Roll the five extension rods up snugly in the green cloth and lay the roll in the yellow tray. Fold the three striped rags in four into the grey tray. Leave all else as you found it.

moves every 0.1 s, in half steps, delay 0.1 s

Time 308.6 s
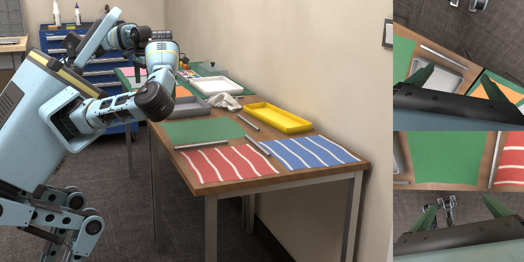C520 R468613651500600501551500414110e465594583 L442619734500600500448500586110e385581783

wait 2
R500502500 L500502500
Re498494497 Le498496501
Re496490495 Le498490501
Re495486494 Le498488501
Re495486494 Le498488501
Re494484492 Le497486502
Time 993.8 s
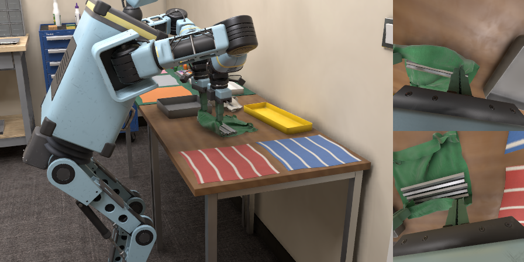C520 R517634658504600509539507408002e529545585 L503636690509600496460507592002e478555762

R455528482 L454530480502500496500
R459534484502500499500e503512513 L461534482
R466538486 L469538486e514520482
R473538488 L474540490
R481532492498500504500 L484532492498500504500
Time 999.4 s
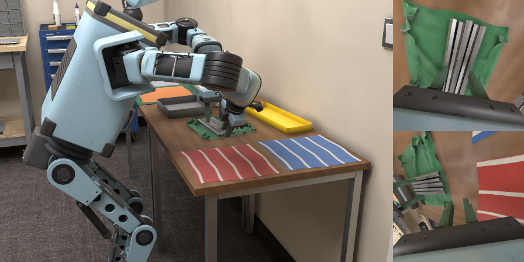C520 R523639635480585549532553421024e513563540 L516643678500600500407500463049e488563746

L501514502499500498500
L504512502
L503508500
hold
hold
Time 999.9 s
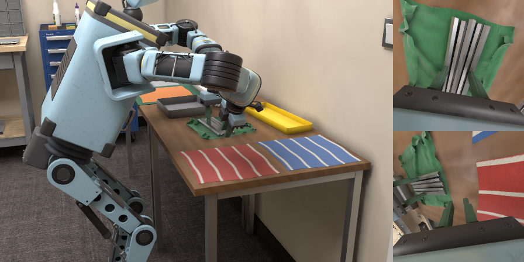C520 R523639635480585549532553421024e513563540 L516646679501600500407500463049e488565746

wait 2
L500502500
hold
L500504500
L500504500500500500505
hold
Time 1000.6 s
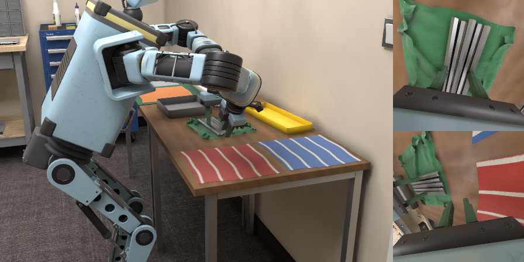C520 R523639635480585549532553421024e513563540 L516646679501600500407500463054e488565746

L500502500
L500504500
L500504500500500500507
hold
L501502502
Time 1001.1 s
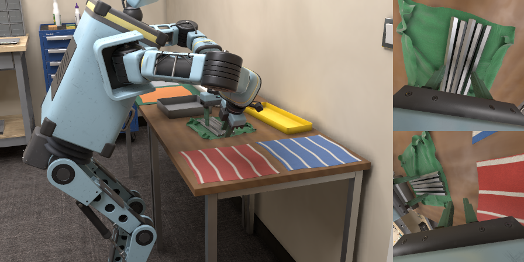C520 R523639635480585549532553421024e513563540 L516646678500600500407500463061e488566746

hold
L501502502500500500507
hold
hold
hold
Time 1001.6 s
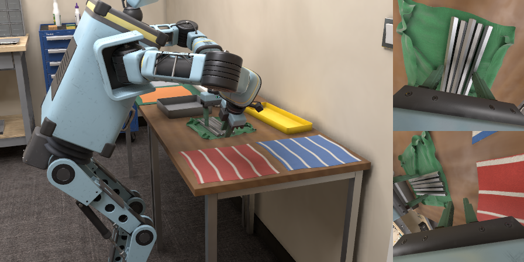C520 R523639635480585549532553421024e513563540 L516646679500600500407500463068e488566746

L500504500502500499507
hold
L498502501
hold
L500502500500500500507
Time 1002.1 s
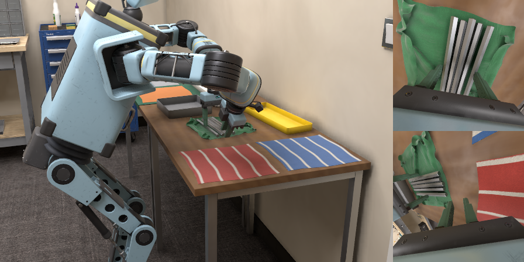C520 R523639635480585549532553421024e513563540 L516646679500600500407500463075e488566746

hold
hold
hold
L501502502
hold
hold
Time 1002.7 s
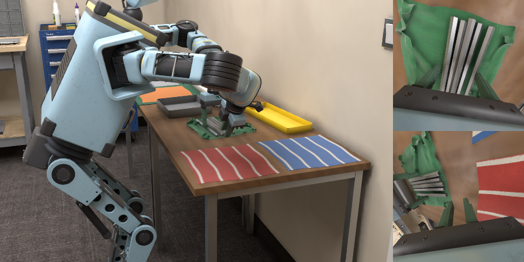C520 R523639635480585549532553421024e513563540 L516646679500600500407500463082e488566746

hold
hold
hold
L500500500
L500496500500498497485
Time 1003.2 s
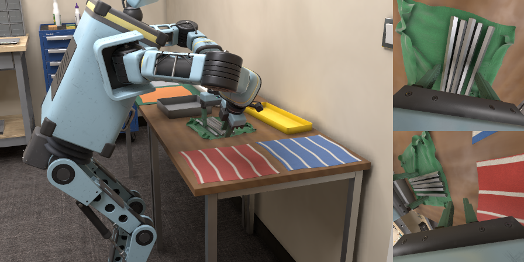C520 R523639635480585549532553421024e513563540 L516646679500600500407500463082e488566746

L499496498499498498500
L496496498498500501481
L495498497
L496502498
hold
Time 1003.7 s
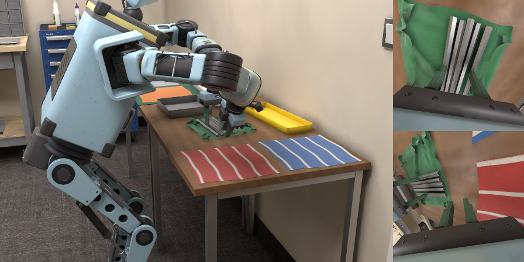C520 R523639635480585549532553421024e513563540 L515646678500600499407499463054e488565746

L500504500
L500502500
hold
hold
hold
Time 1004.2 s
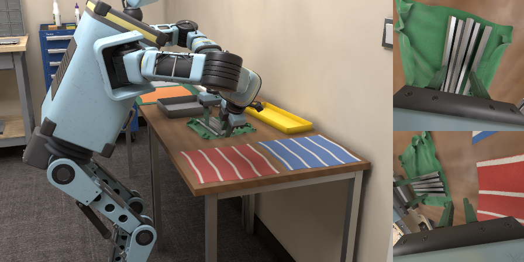C520 R523639635480585549532553421024e513563540 L515646678500600499407499463054e488566746

hold
L500502500
L500504500
hold
L500506500
L500504500500500500507
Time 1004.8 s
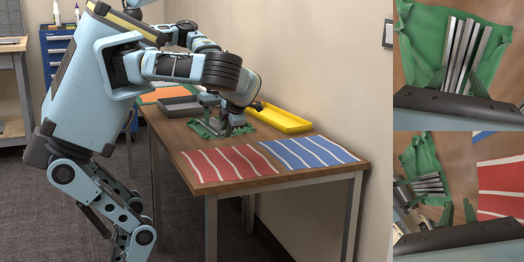C520 R523639635480585549532553421024e513563540 L515646678500600499407500463054e488566746

hold
hold
hold
L500504500500500500506
hold
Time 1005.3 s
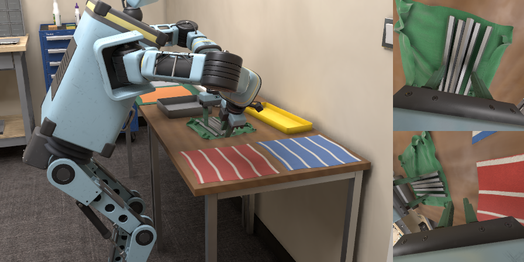C520 R523639635480585549532553421024e513563540 L515646678500600499407500463067e488566746

hold
hold
L501504502500500500507
hold
hold
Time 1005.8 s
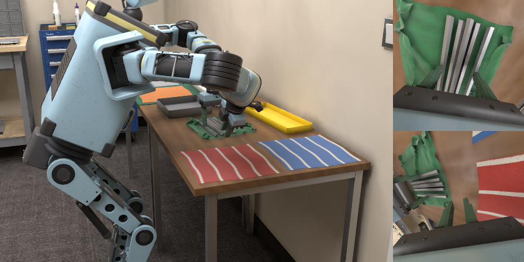C520 R523639635480585549532553421024e513563540 L515646678500600500407500463074e488566746

hold
L500504500500500500506
hold
hold
hold
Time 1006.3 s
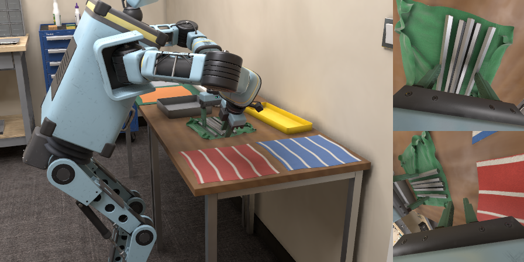C520 R523639635480585549532553421024e513563540 L515646678500600500407500463080e488566746

L500504500500500500507
hold
hold
hold
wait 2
L502498503500500500477
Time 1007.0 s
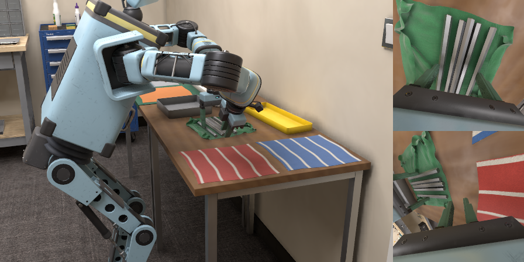C520 R523639635480585549532553421024e513563540 L515646678500600500407500463087e488566746

L504494505500500500460
L504498502
L503506500
hold
hold
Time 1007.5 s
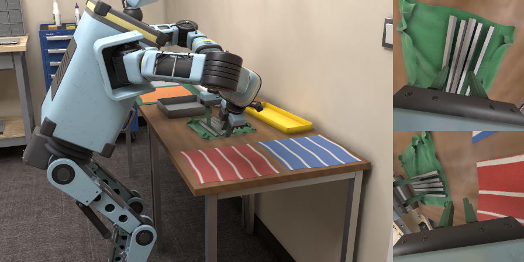C520 R523639635480585549532553421024e513563540 L516646679500600500407500463047e488566746

hold
hold
L499504498
L499508498
L499510498500502500500
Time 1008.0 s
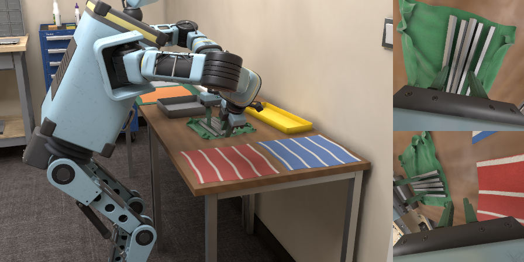C520 R523639635480585549532553421024e513563540 L516646679500600500407500463047e488566746

L498512501501502502503
L500500500500500500500
L500500500
hold
L497500500500500503500
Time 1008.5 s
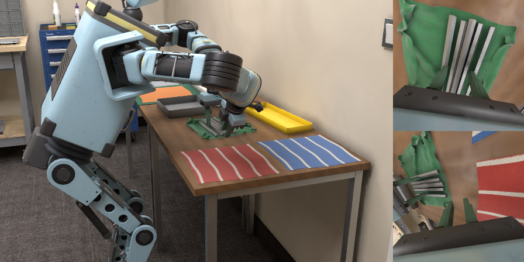C520 R523639635480585549532553421024e513563540 L516646679501600500407501463050e488566746

hold
hold
hold
L500506500500500500497
L500510500
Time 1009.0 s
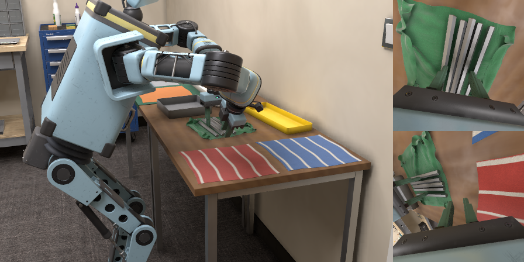C520 R523639635480585549532553421024e513563540 L516646679500600500407500463049e489566746

L498514501498502501497
L498518501
L500518500500500503497
hold
hold
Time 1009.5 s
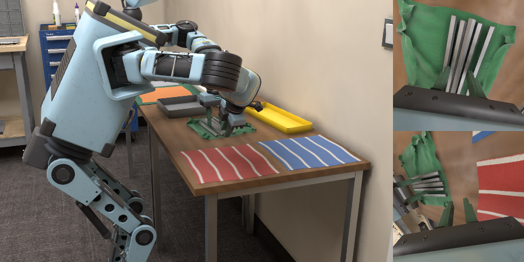C520 R523639635480585549532553421024e513563540 L516647678501600501407502463041e489566746

hold
hold
hold
L498512504
L497512505
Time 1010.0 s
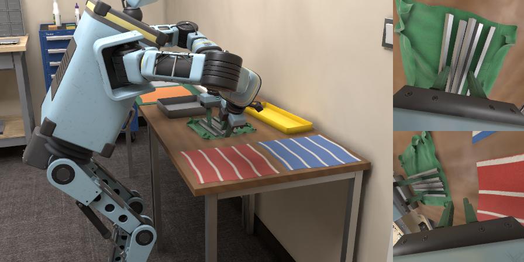C520 R523639635480585549532553421024e513563540 L516648678500600500407500463043e489567746

L495512509500500503500
L497508510
L496504508
L497502505
hold
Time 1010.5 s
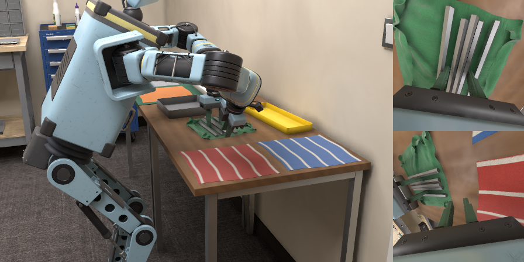C520 R523639635480585549532553421024e513563540 L515650680499600500407499463041e488568748

hold
hold
hold
L500500500500500500503
hold
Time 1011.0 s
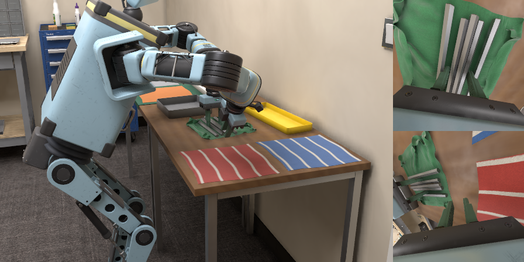C520 R523639635480585549532553421024e513563540 L515650681499600500407499463042e488568748

L500500500500500500504
L501498502
L501498502499498498500
L500498500
L499498498
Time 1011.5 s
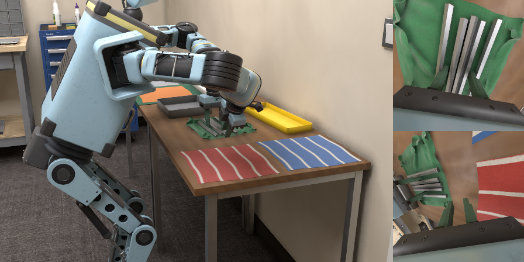C520 R523639635480585549532553421024e513563540 L515649681500600499407500462048e488568748

L500498500
L500500500500500500503
hold
hold
hold
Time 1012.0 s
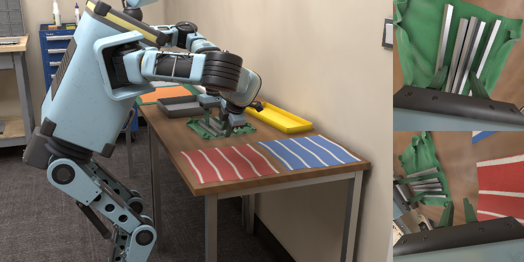C520 R523639635480585549532553421024e513563540 L515649681500600499407500462051e488567748

hold
hold
L500500500500500500497
hold
L500500500500500500497
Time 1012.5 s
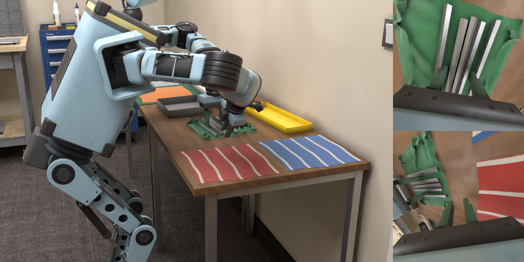C520 R523639635480585549532553421024e513563540 L515649681500600499407500462048e488567748

hold
L500500500500500500497
hold
hold
hold
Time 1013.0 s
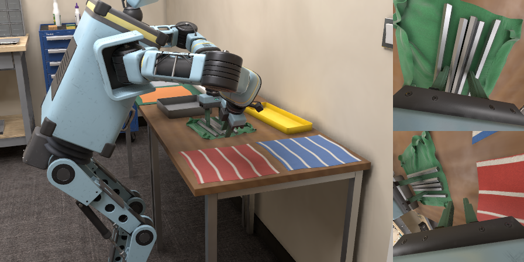C520 R523639635480585549532553421024e513563540 L515649681500600499407500462045e488567748

hold
L502500499500500500505
hold
L502500496502502499506
L502500496
L502498496
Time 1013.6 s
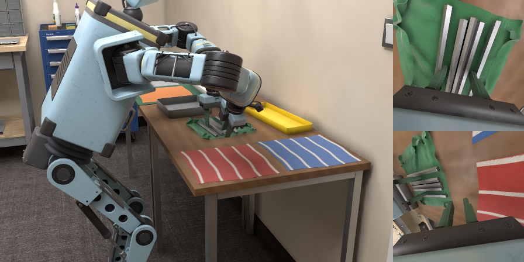C520 R523639635480585549532553421024e513563540 L516649680500600500407500463053e488567747

L502498496
hold
hold
L500500500501500502503
hold
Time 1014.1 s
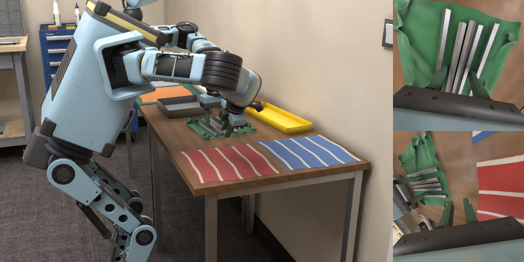C520 R523639635480585549532553421024e513563540 L516649679500600500407500463055e488567747

hold
hold
hold
hold
L502494499499500498497
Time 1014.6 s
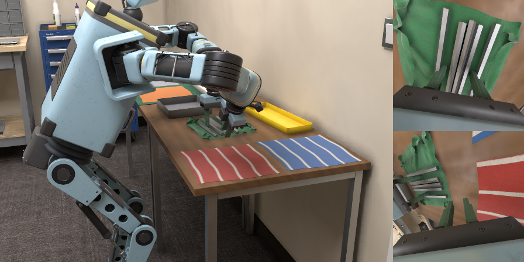C520 R523639635480585549532553421024e513563540 L516649679500600501407500463056e488567746

L500486497499498498496
L498480497499498498497
L492478493
L480482488500502500497
L466490483
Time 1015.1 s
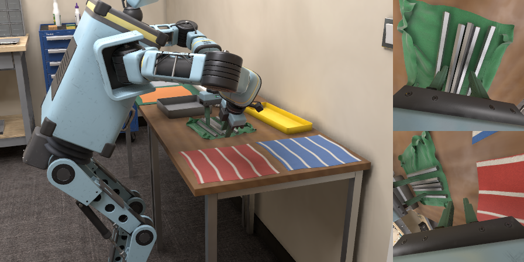C520 R523639635480585549532553421024e513563540 L515644678501600500407501463047e488565747

L462500484500500500497
L469506486
L476508489501500502497
L484508492
L492506496500500500497
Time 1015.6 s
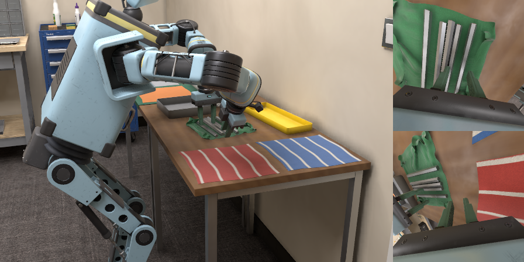C520 R523639635480585549532553421024e513563540 L507645674500600500407500463041e489565745

hold
L500500500498500501497
hold
L500498500500500500497
hold
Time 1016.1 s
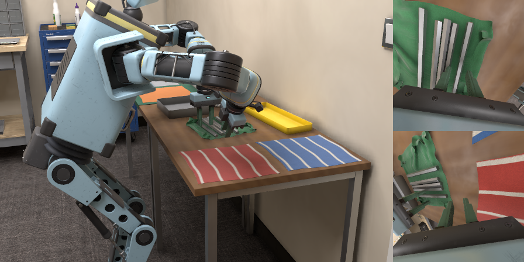C520 R523639635480585549532553421024e513563540 L506645674500600500407500463032e489566746

L500500500500500500497
hold
L500500500500500500497
L500500500
L500500500500500500497
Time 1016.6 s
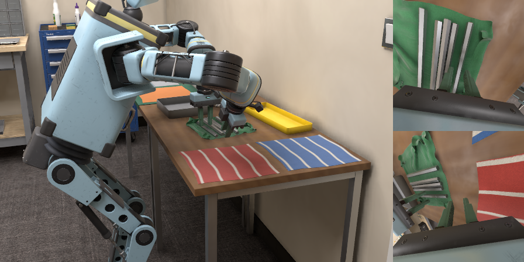C520 R523639635480585549532553421024e513563540 L506645674500600500407500463026e489566746

hold
L497502500502500499497
hold
L499500498500500500500
hold
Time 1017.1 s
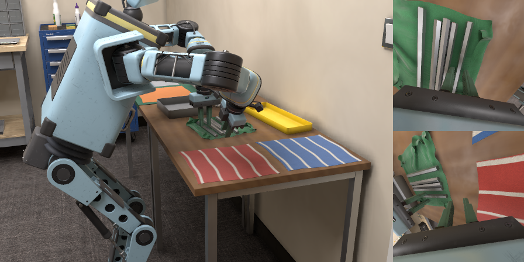C520 R523639635480585549532553421024e513563540 L506645674501600500407501463020e489566745

L500500500
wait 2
L500502500
L500504500
L500506500
L500510500
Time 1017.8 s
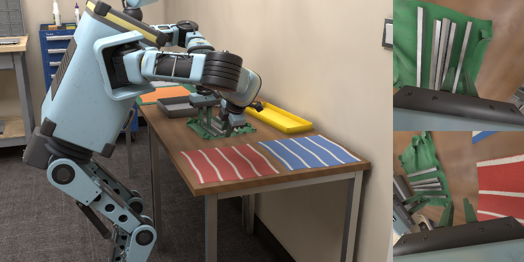C520 R523639635480585549532553421024e513563540 L506646674500600500407500463020e489566745

L500512500e502500496
L500512500
L500510500
L500508500
hold
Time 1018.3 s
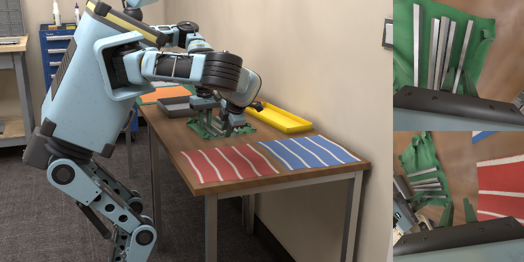C520 R523639635480585549532553421024e513563540 L506649674500600500407500463020e489567745

hold
hold
L500500500500500500480
hold
hold
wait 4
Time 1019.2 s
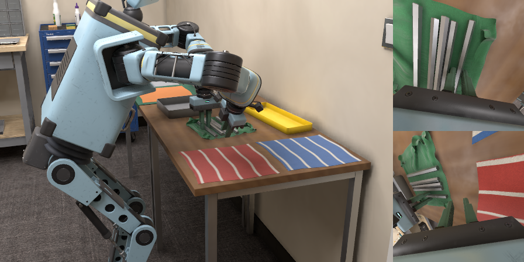C520 R523639635480585549532553421024e513563540 L506649674500600500407500463014e489567745

hold
L501492502
L504482502501500502500
L509474505
L519476511
L526484517
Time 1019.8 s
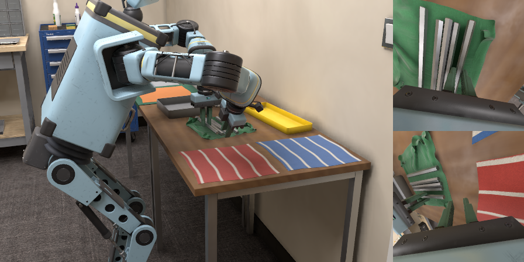C520 R523639635480585549532553421024e513563540 L508645675500600501407500463014e489565746

L532494521
L526502517
L518506514
hold
L502502503
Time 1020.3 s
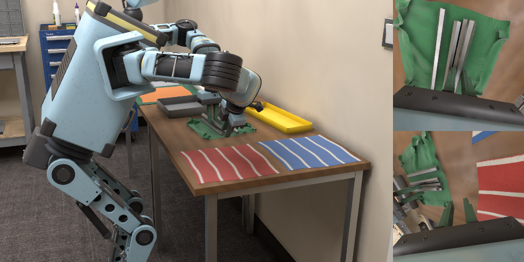C520 R523639635480585549532553421024e513563540 L514645679500600500407500463014e488565748

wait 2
L500502500
hold
L500504497499500498500
L500504497
hold
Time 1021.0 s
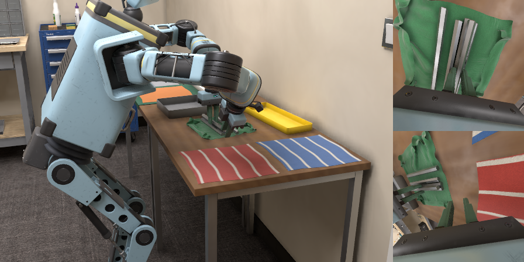C520 R523639635480585549532553421024e513563540 L514646679500600500407500463014e488566748

hold
hold
hold
L500500500498500501510
L500500500498500501505
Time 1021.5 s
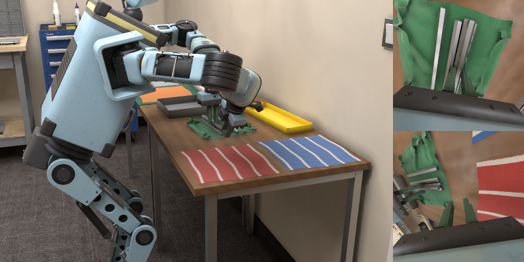C520 R523639635480585549532553421024e513563540 L514646679500600500407500463014e488566748

L500500500500500500500
hold
hold
hold
hold
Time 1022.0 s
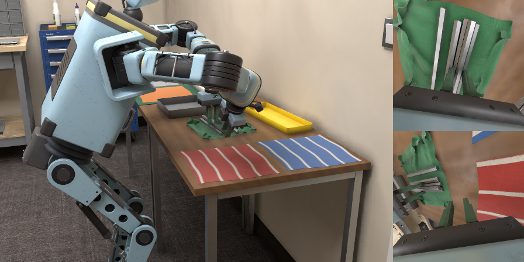C520 R523639635480585549532553421024e513563540 L514646679500600500407500463019e488566748

L501490502
L501482502
L502478503
L507478505
L523482510
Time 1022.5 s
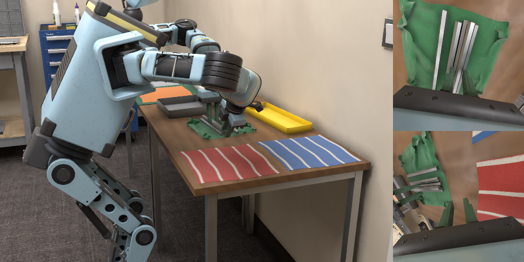C520 R523639635480585549532553421024e513563540 L514642680500600500407500463019e487564749

L538488513
L547498514
L547506514
L534514511e506504488
L519520508
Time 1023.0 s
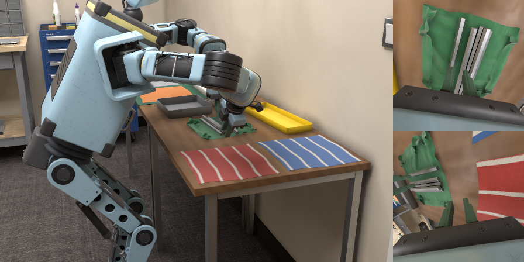C520 R523639635480585549532553421024e513563540 L524641683500600500407500463019e488564748

L510520503
L503520500
L500512500
hold
hold
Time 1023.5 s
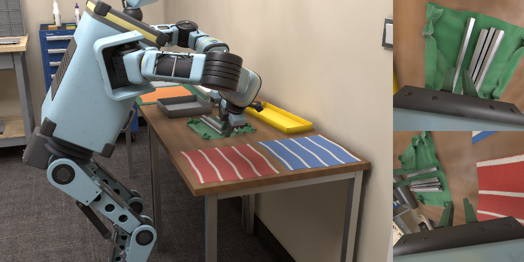C520 R523639635480585549532553421024e513563540 L526645684500600500407500463019e488566747

hold
L500502500500500500504
L502506499
L503512500502500499500
L502512499
L502512499
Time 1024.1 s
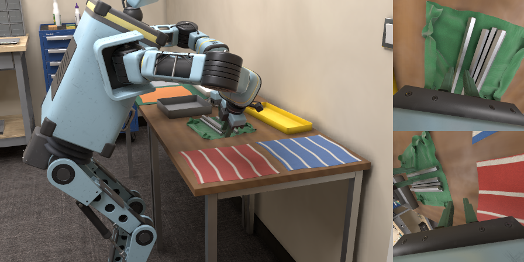C520 R523639635480585549532553421024e513563540 L526647684500600500407501463023e488567746

L500510500
L500506500
L500502500
hold
hold
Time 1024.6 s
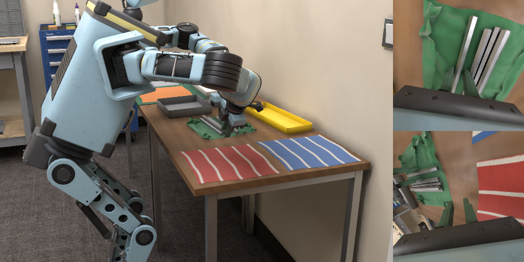C520 R523639635480585549532553421024e513563540 L526649684500600500407501463023e489568746

L500500500500500500477
hold
hold
hold
hold
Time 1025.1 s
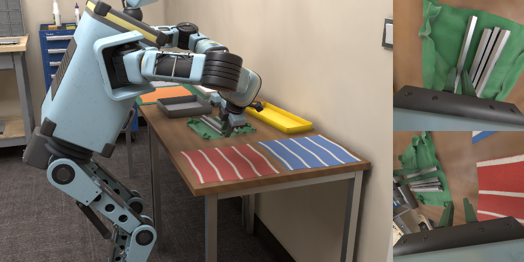C520 R523639635480585549532553421024e513563540 L526649684500600500407501463014e489568746

hold
L500494500498500504500
L500488500497500510500
L500484500494500515500
L497484500492500519500
